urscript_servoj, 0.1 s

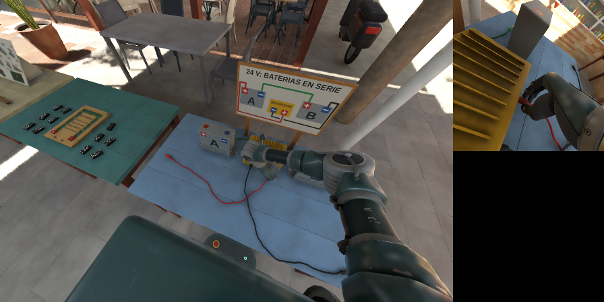R joints 68 7 -116 70 -117 92 -9, 504 -47 808, 10 0 -99, -4 -100 0, 9, tips 15 33 124, 23 57 125, 6 56 125, -11 43 56, -22 42 51. Torso joints 812. Base. Head 22 57. Camera 119 25 1521, 51 21 -84, 38 -93 0
servoj([1.1896, 0.1210, -2.0179, 1.2271, -2.0504, 1.6123, -0.1622])
rq_move(232)
set_thumb([0.015, 0.033, 0.124])
set_index([0.023, 0.057, 0.125])
set_middle([0.006, 0.056, 0.125])
set_ring([-0.011, 0.043, 0.056])
set_little([-0.022, 0.042, 0.051])
set_torso([0.812])
set_base([0.000, 0.000, 0.0000])
set_head([0.3851, 0.9869])

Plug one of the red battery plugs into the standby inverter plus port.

servoj([1.1917, 0.1102, -2.0144, 1.1926, -2.0480, 1.6048, -0.1863])
rq_move(255)
set_thumb([0.019, 0.056, 0.115])
set_index([0.021, 0.044, 0.120])
set_middle([0.005, 0.045, 0.120])
set_ring([-0.010, 0.043, 0.056])
set_little([-0.022, 0.041, 0.051])
set_base([0.000, 0.000, 0.0002])
